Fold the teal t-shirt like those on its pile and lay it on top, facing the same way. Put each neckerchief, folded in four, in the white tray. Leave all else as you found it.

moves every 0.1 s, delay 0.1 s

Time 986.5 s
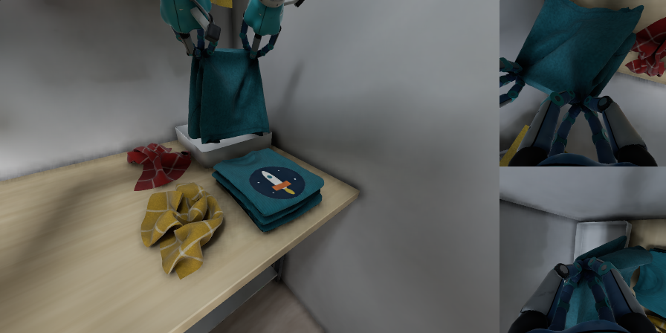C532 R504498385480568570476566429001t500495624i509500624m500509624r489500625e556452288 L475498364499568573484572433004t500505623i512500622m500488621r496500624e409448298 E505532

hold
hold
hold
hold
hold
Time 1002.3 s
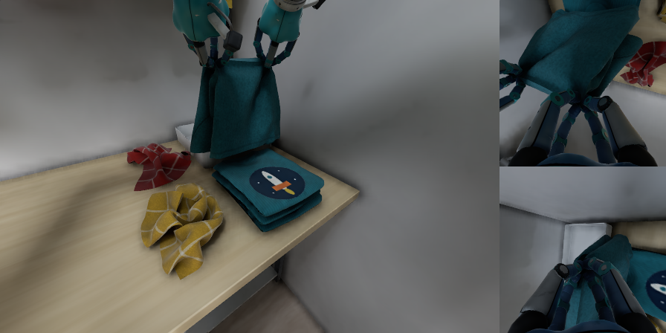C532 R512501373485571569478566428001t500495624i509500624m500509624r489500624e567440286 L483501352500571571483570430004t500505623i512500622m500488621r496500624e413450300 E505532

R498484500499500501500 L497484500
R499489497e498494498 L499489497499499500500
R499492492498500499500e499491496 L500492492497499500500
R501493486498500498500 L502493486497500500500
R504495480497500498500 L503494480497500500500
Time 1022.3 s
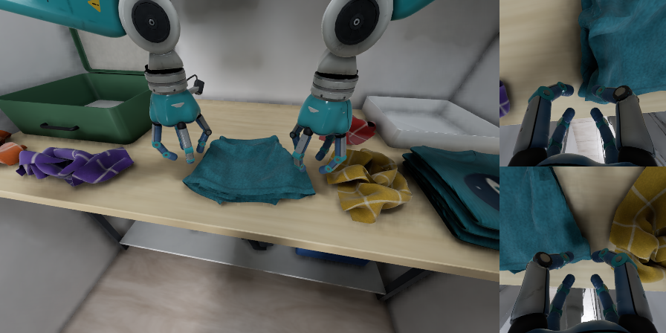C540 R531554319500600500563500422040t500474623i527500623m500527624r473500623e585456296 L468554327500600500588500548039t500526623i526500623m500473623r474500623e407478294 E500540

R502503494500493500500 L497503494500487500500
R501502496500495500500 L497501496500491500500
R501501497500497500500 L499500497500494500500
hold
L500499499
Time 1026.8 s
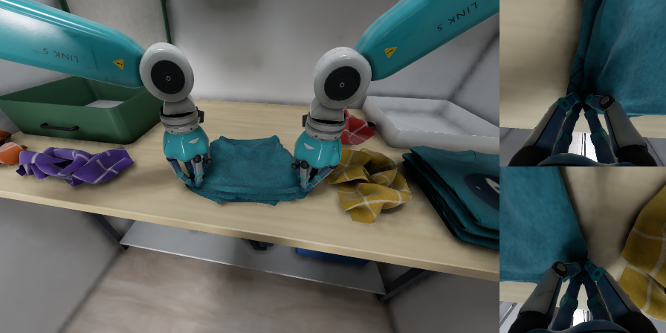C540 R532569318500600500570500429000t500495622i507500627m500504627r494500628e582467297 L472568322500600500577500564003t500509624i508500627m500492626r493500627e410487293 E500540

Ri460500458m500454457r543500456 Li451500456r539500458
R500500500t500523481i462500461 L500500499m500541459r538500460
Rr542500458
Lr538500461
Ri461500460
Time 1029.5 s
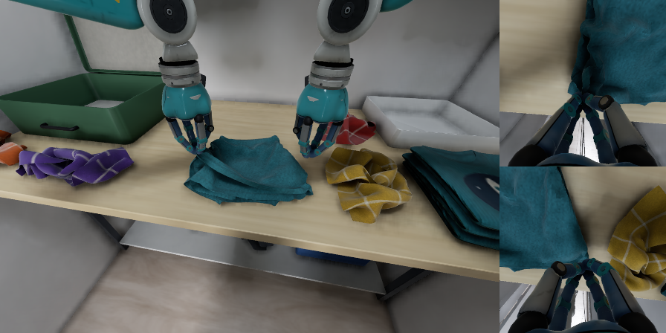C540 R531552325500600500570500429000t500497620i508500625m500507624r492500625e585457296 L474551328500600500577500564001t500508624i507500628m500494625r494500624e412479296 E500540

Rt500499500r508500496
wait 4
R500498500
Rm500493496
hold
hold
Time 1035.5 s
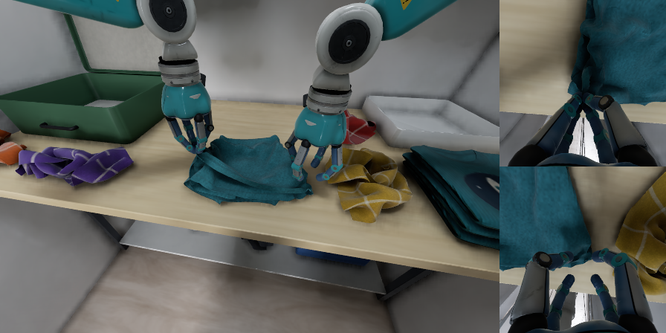C540 R530559318500600500570500429041t500473623i527500623m500527623r473500623e583460297 L474551328500600500577500564000t500508624i507500628m500494625r494500624e412478296 E500540

R498510499
R499509499
R499509499
R500510499
R500510499
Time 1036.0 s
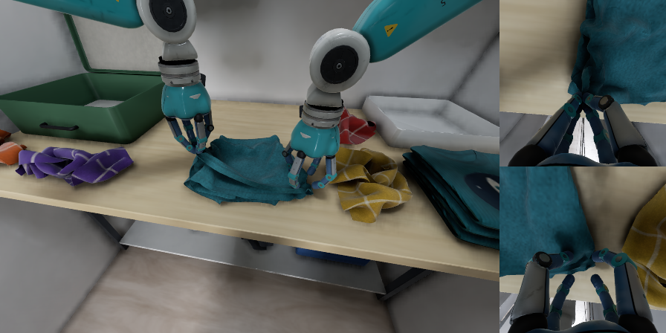C540 R529565318500600500570500429041t500473623i527500623m500527623r473500623e581464297 L474551328500600500577500564000t500508624i507500628m500494625r494500624e412478296 E500540

R500509499
R500508499
R500506500t500501500
R501505499
hold
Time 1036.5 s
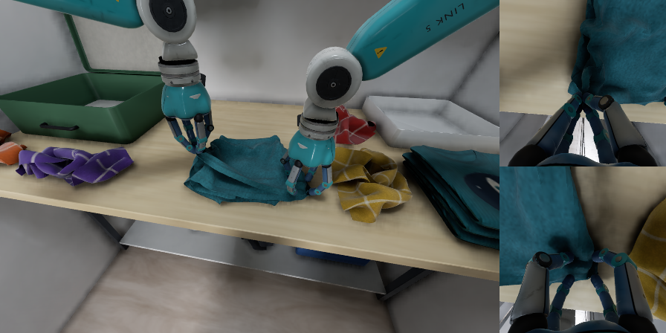C540 R529569318499600500570501429039t500474622i527500623m500527623r473500623e580468298 L474551328500600500577500564000t500508624i507500628m500494625r494500624e412478296 E500540

Rt500498501
hold
Rt500498502
hold
Rt500502501i494500500m500495500r505500500
R501504499t500503501
Rt500504501i494500500m500494500r505500500
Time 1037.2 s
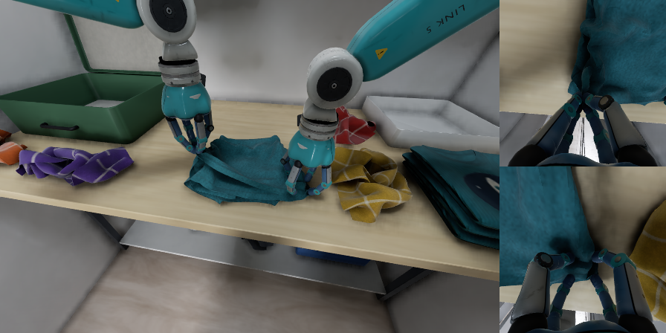C540 R529569319499600501570502429036t500476623i525500624m500525623r475500623e580468298 L474551328500600500577500564000t500508624i507500628m500494625r494500624e412478296 E500540

Rt500504501i494500500m500494500r505500500
Rt500498501i494500500m500494500r505500500
Ri494500500m500494500r505500500
Rt500497500i493500499m500494499r506500499
Ri493500499m500494499r506500499
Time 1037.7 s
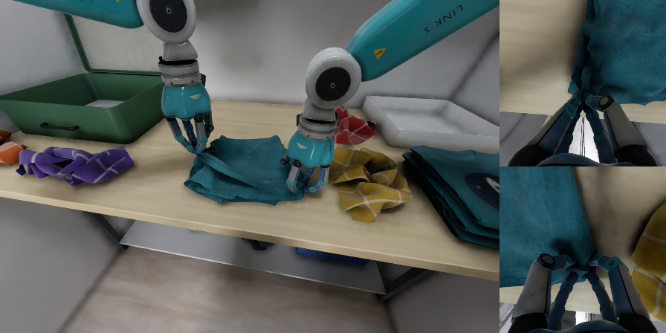C540 R529569319499600501570502429026t500478623i517500624m500517624r481500623e580468298 L474551328500600500577500564000t500508624i507500628m500494625r494500624e412478296 E500540

Ri493500500m500494500r506500500
Ri494500499m500495500
R502503498t500498501i493500499m500494500r505500500
Ri492500498m500493499r506500499
Rt500498501i493500499m500493499r507500499
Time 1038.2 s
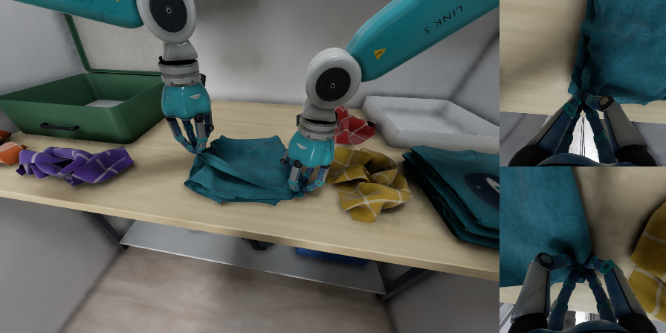C540 R529569319499600501570501429021t500477622i511500624m500511624r487500624e580468298 L474551328500600500577500564000t500508624i507500628m500494625r494500624e412478296 E500540

Rm500492499r507500499
Rt500498501i497500498m500496498r507500499
Rr508500499
Rr509500501
Ri496500498m500495498r509500500
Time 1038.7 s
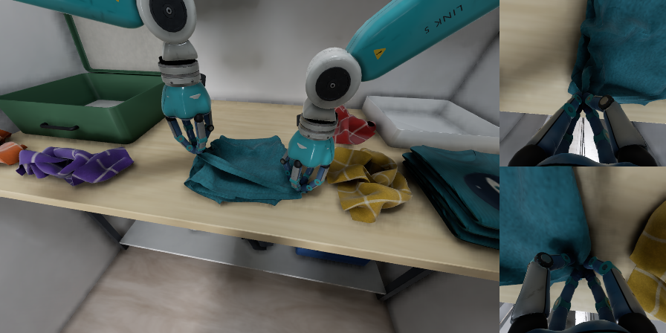C540 R529569319499600500570501429020t500477622i510500625m500510625r492500625e580468298 L474551328500600500577500564000t500508624i507500628m500494625r494500624e412478296 E500540

Rt500507497i483500490m500482490r516500488
Rt500518492i469500478m500469477r529500473
R502504499500500499500t500526485i460500463m500460462r536500458
Rt500520488r536500461
Rt500515491i460500464m500461463
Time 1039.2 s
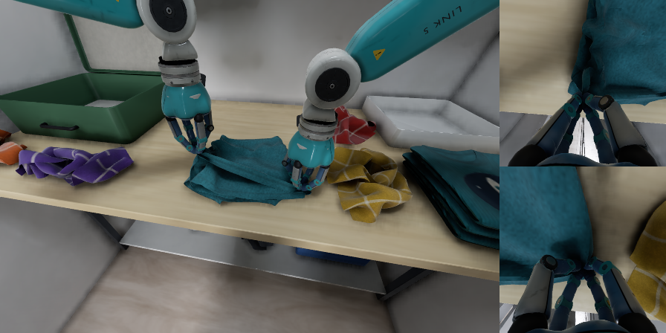C540 R529570319499600500570501429006t500488617i509500623m500507624r496500624e580468298 L474551328500600500577500564000t500508624i507500628m500494625r494500624e412478296 E500540

Rt500514491r536500462
hold
R500502500
hold
Rm500461463
R500502500
hold
R500502500
R500502501
hold
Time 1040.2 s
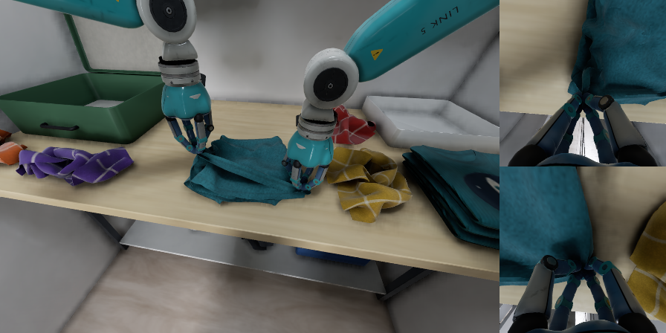C540 R529570319500600500570500429006t500488618i509500624m500507624r496500624e579468298 L474551328500600500577500564000t500508624i507500628m500494625r494500624e412478296 E500540

R499503500
hold
R500502500
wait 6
R500500500
R500496501 L500498501
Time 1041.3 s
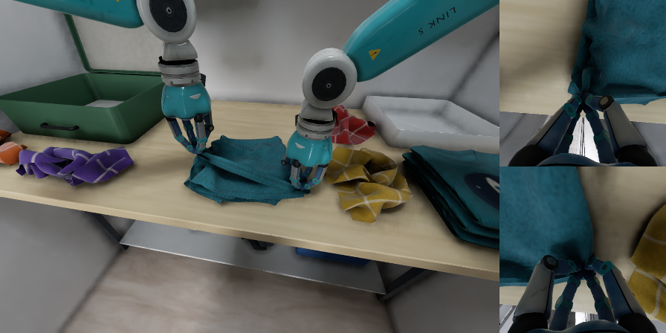C540 R529570319500600500570500429006t500488618i509500624m500507624r496500624e579468298 L474551328500600500577500564000t500508624i507500628m500494625r494500624e412478296 E500540

R499492502 L500498502
R499487502 L500497501
R499484503 L501497501
R499482504 L501496502
R500482504r537500462 L500497502
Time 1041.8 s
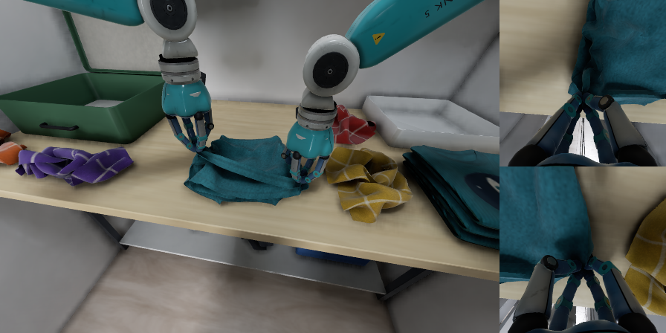C540 R528565321500600500570500429005t500489618i509500624m500507624r496500624e580465298 L474550329500600500577500564000t500508624i507500628m500494625r494500624e412478296 E500540

R500482505 L500497502
R499483505 L500497501
R500484506t500514491 L501497501
R500484507 L501497502
R500484507 L501497502
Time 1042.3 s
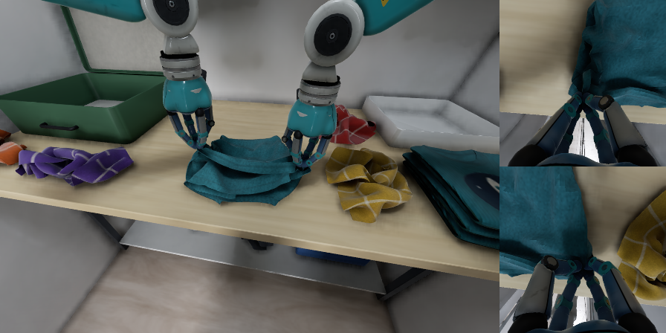C540 R528556324500600500570500429004t500489617i509500623m500506624r496500624e581460297 L474549330500600500577500564000t500508624i507500628m500494625r494500624e413478296 E500540

R500485507i460500464 L500497501
R500486506i460500463m500461463r538500462 L500497501
R500489505r539500462
R500492504i459500463r540500462 L501498500
Rm500461462r541500462
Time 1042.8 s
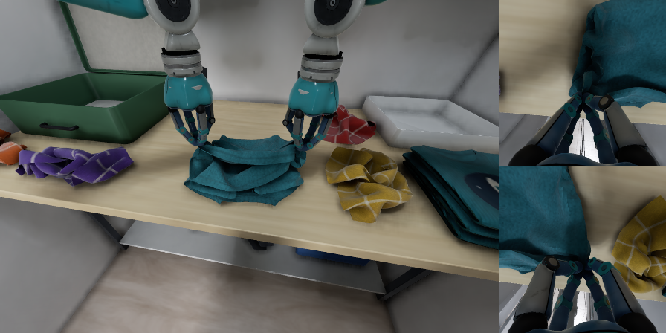C540 R528549328500600500570500429002t500491617i508500624m500506624r495500624e582457297 L475549332500600500577500564000t500508624i507500628m500494625r494500624e414477296 E500540

Rr542500462
Rt500512492i459500461m500459462r544500461
Rm500459463r545500461
Ri458500461m500458462r546500459
Ri457500461m500457461r547500458
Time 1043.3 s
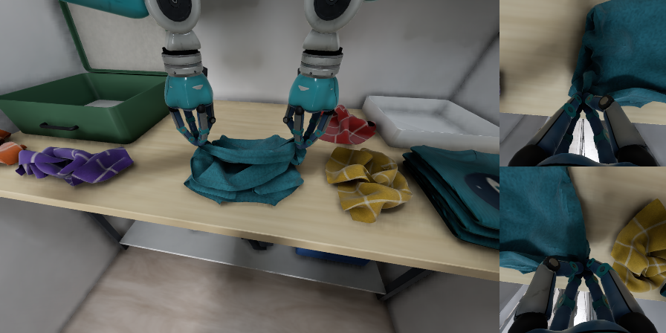C540 R528549329500600500570500429000t500492616i507500625m500505625r495500627e582457297 L475549332500600500577500564000t500508624i507500628m500494625r494500624e414477296 E500540

Rt500512492i458500462
Ri457500462m500456461r548500456
Ri456500461m500455460
R500496501t500513491i455500460m500454458 L499496500
R499493504i454500459m500453457r548500455 L498492501
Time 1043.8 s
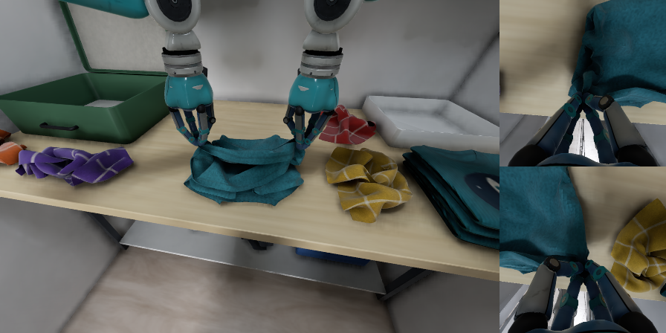C540 R528549328500600500570500429000t500492617i505500626m500504627r495500627e582457297 L475549332500600500577500564000t500508624i507500628m500494625r494500624e414477296 E500540

R499489507 L498488503
R499486509i453500457 L498485505
R499484511 L497482507
R499483513 L497481508
R498483515 L496482509
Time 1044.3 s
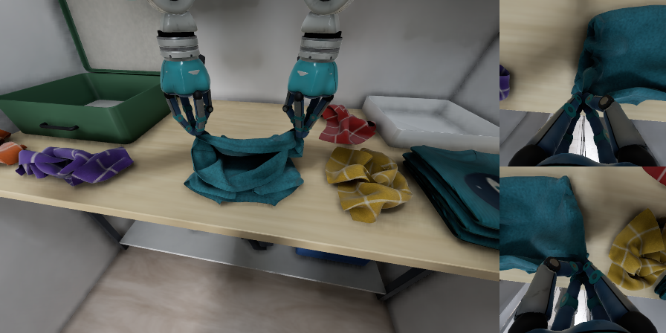C540 R528543333500600500570500429000t500492617i505500627m500505627r495500627e581456297 L474542334500600500577500564000t500508624i507500628m500494625r494500624e413474297 E500540

R498483516 L496482510
R500483515 L497484510
R501484516 L498484511
R501485517 L499485512
R500486516 L498487512
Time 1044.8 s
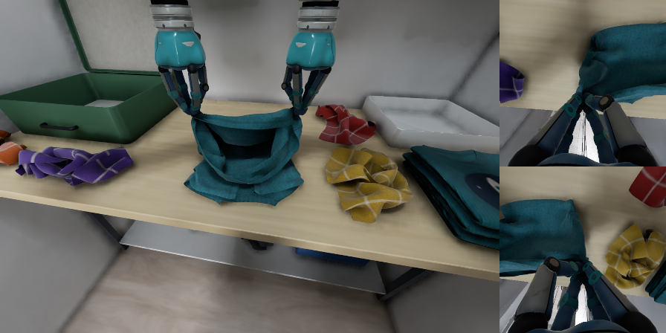C540 R527535342500600500570500429000t500492617i505500627m500505627r495500627e578454297 L472534340500600500577500564000t500508624i507500628m500494625r494500624e415470297 E500540

R500486517 L498488513
R501487517 L499488515
R502489516 L499489515
R503490516 L499490515
R501492513 L500493512
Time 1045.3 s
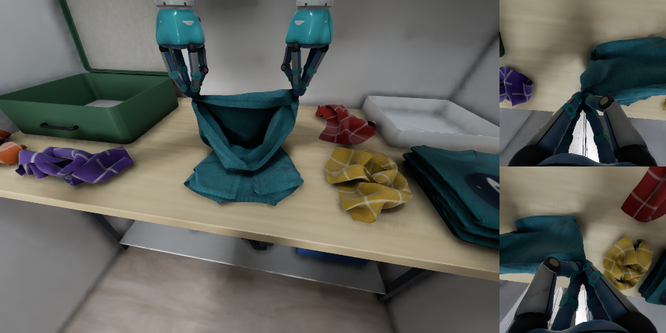C540 R528528352500600500570500429000t500492617i505500627m500505627r495500627e573456298 L471528349500600499577501564000t500508624i507500628m500494625r494500624e419467298 E500540

R501493509 L500495509
R501495504 L500496504
R501497501
hold
hold
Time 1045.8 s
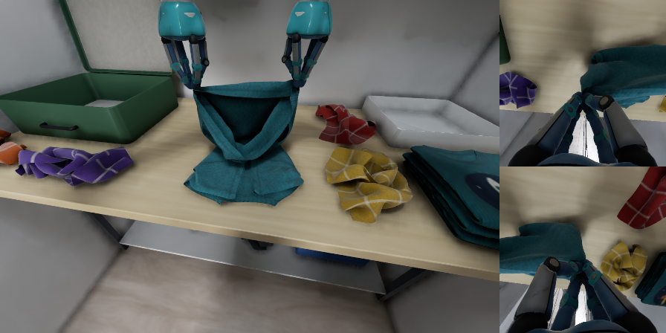C540 R529526356500600500570500429000t500492617i505500627m500505627r495500627e569457298 L471526353500600499577501564000t500508624i507500628m500494625r494500624e424466299 E500540

L499499500
B501500500
B509500500
B523500500
B536500500
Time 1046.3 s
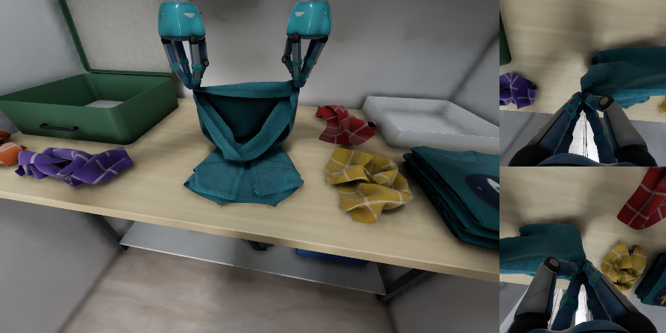C540 R529526357500600501570500429000t500492617i505500627m500505627r495500627e569457299 L471526353500600500577500564000t500508624i507500628m500494625r494500624e424467300 E500540

B546500500
R500500501 B553500500
Rm500452456 B556500501
B554500501
Lr537500463 B548500501
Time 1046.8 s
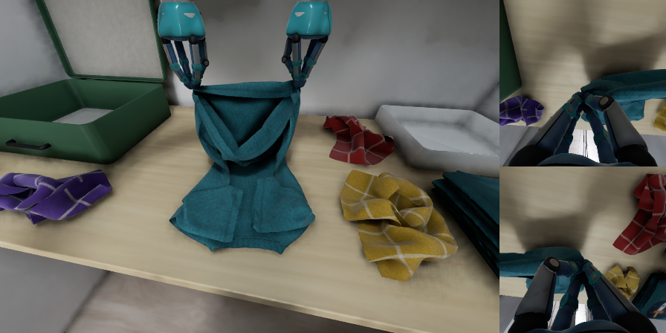C540 R529526357500600500570500429000t500492617i505500627m500505627r495500627e569457298 L471526353500600500577501564000t500508624i507500628m500494625r494500624e424467299 E500540

B539500501
B525500500
B511500499
hold
hold
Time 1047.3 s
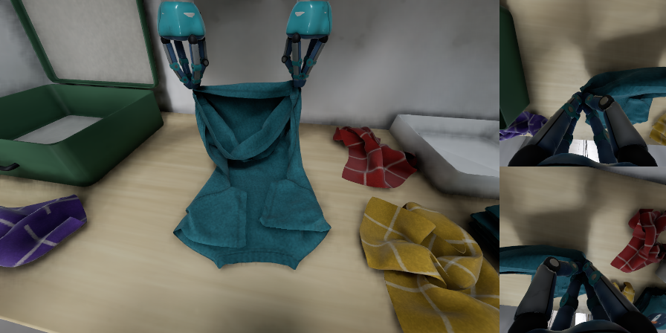C540 R529526356500600500570500429000t500492617i505500627m500505627r495500627e569457297 L471526353500600499577501564000t500508624i507500628m500494625r494500624e423466298 E500540

hold
hold
hold
hold
L500498498
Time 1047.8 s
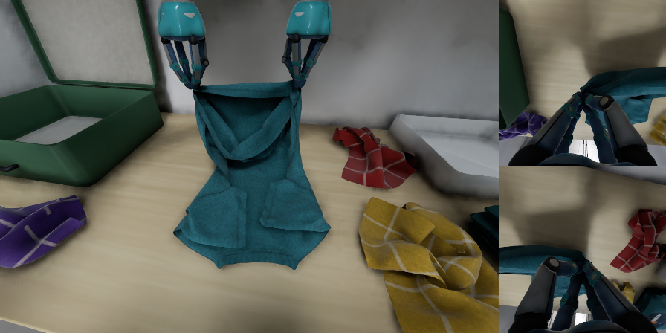C540 R529526356500600500570500429000t500492617i505500627m500505627r495500627e569457298 L471526353500600500577501564000t500508624i507500628m500494625r494500624e424466299 E500540

hold
hold
hold
hold
hold
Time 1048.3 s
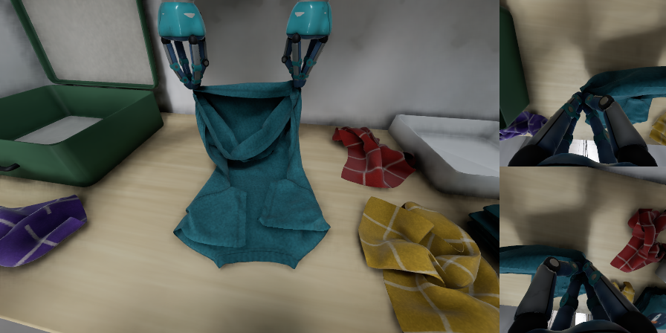C540 R529526356500600500570500429000t500492617i505500627m500505627r495500627e569457298 L471526353500600500577501564000t500508624i507500628m500494625r494500624e423466299 E500540

hold
hold
R500500500502500500500 L500500501502500500500
R500503502504500500500 L500502503504500500500
R501505505505500501500 L500505506505500499500
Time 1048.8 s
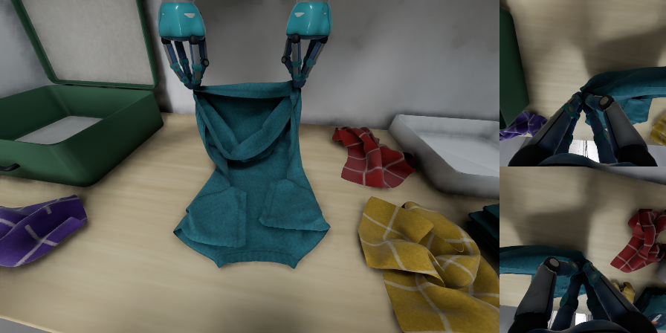C540 R529526357500600501570501429000t500492617i505500627m500505627r495500627e569457298 L471526354500600501577500564000t500508624i507500628m500494625r494500624e423467299 E500540

R501507506507500501500 L501507508507500499500
R501507506508500500500 L500508509508500500500
R501507505507500500500 L500508508508500500500
R500506504506500501500 L500506506506500499500
R500504503505500501500 L501503504504500499500
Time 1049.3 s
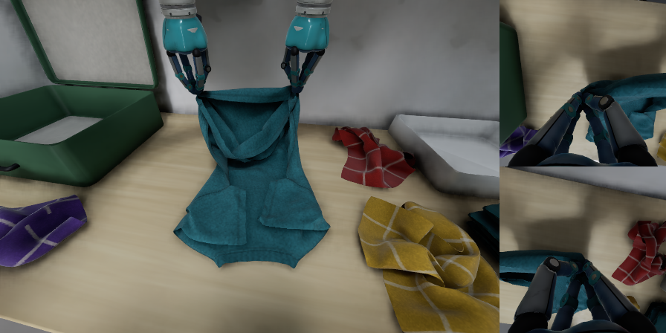C540 R529531360499599513570510429000t500492617i505500627m500505627r495500627e572458298 L471531358501599513577491563000t500508624i507500628m500494625r494500624e422469298 E500540

L501501502
R500499500 L500500500501500500500
hold
L500498499
hold
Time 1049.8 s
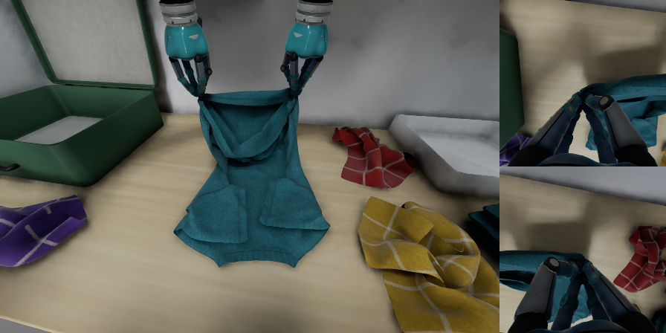C540 R529532362499598517570513430000t500492617i505500627m500505627r495500627e573458298 L471532360502599517577488563000t500508624i507500628m500494625r494500624e421469298 E500540

R500500499 L500500499
R500505499e502510501 L500506499e500507500
R500514499e503520501 L500514499e500515501
R501522499e503527501 L500521499e499521501
R501525500e503530501 L500525499e499525501
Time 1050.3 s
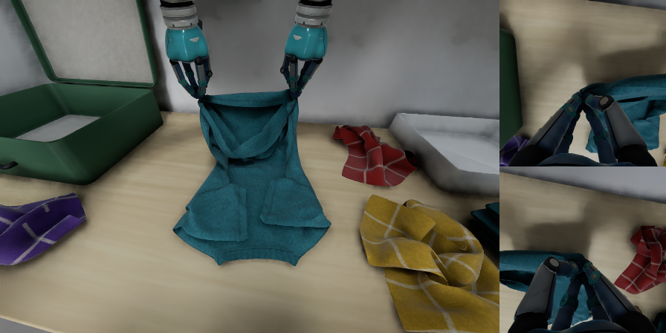C540 R529533362498598517570513430000t500492617i505500627m500505627r495500627e574460298 L471533360502599517577488563000t500508624i507500628m500494625r494500624e421470299 E500540

R500521499e502526501 L500521499e499523501
R500518499e502523501 L501518499e500520501
R500515499e502520501 L500514499e499517501
R500514499e501518501 L500514499e498516501
R499515499e502520501 L500515500e499518501
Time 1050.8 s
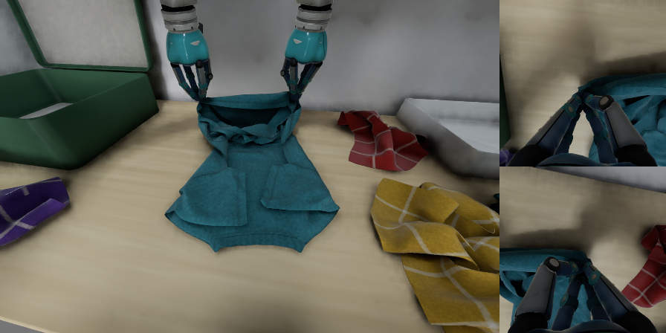C540 R529535362498598517570513430000t500492617i505500627m500505627r495500627e575462299 L471535360502599517577488563000t500508624i507500628m500494625r494500624e421471299 E500540

R500515499e503521501 L500515499e498517501
R501510499e504518501 L500510499e497515502
R500502499e503511501
hold
hold
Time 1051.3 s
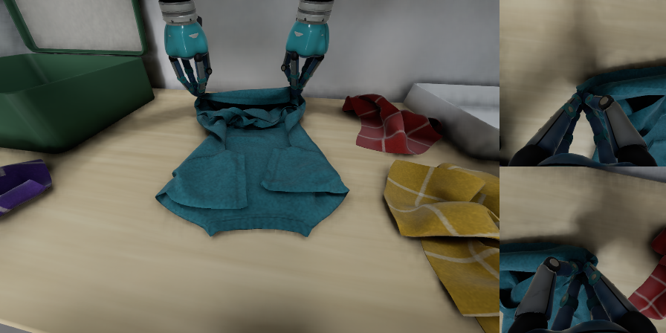C540 R529532361498599517570513430000t500492617i505500627m500505627r495500627e577462299 L471532360502599517577488563000t500508624i507500628m500494625r494500624e420469299 E500540

hold
hold
hold
R500500501 L500500501501500500500
R500502504501500500500 L499501504
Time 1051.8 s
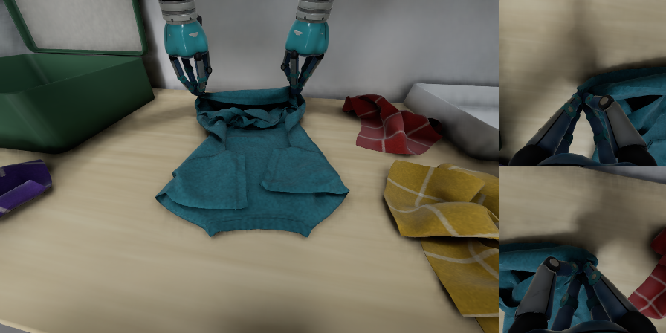C540 R529532361498598517570513430000t500492617i505500627m500505627r495500627e577462299 L471532360502599517577488563000t500508624i507500628m500494625r494500624e420469299 E500540

R500504507502500500500 L499504508502501500500
R501506509502500500500 L500505511
R500507510503500500500 L500507512503500500500
R500508511503500500500 L500508512503500500500
R500509511503500500500 L499509512503500500500
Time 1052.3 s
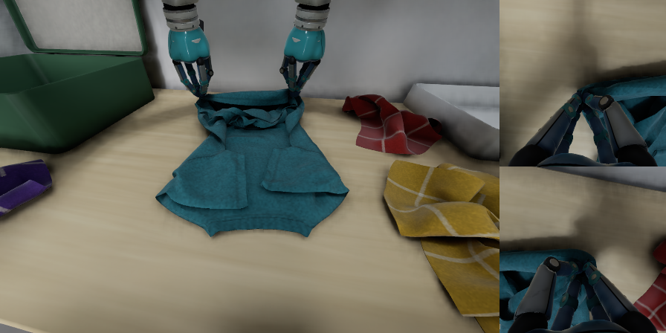C540 R529535366498598520570516430000t500492617i505500627m500505627r495500627e574465299 L471535365502598520577486562000t500508624i507500628m500494625r494500624e423471300 E500540

R500510511503500500500 L500509512503500500500
R501510511 L500510512
R500510510501500500500 L500510511
R499509509 L500509510
R500508507 L500508508501500500500
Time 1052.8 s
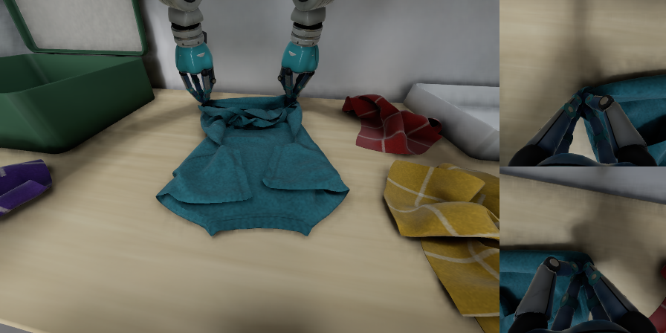C540 R529541372498597524570518431000t500492617i505500627m500505627r495500627e567471299 L471541372502597523577484562000t500508624i507500628m500494625r494500624e431475300 E500540

R500507505 L500507506
R500504504 L500505504
R500501502
hold
R500499499
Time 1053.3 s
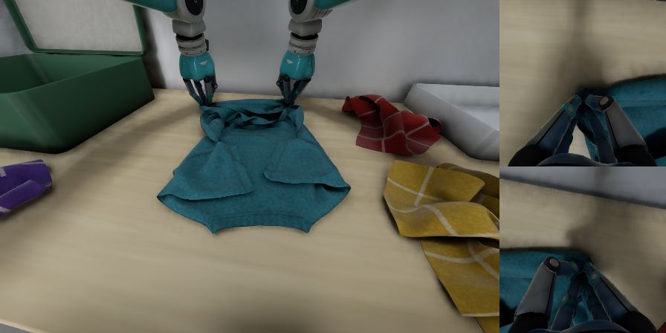C540 R529545375498597524570518431000t500492617i505500627m500505627r495500627e559476298 L471544375502597524577483562000t500508624i507500628m500494625r494500624e438478299 E500540

hold
hold
Rt500512493i456500461m500456461r545500460 Lt500472478i454500460m500538464r534500467
Rt500503499i473500480m500473480r528500479 Lt500486489i473500480m500521482r519500483
Rt500491504i498500492m500497492r503500492 Lt500505497i497500492m500496495r495500496
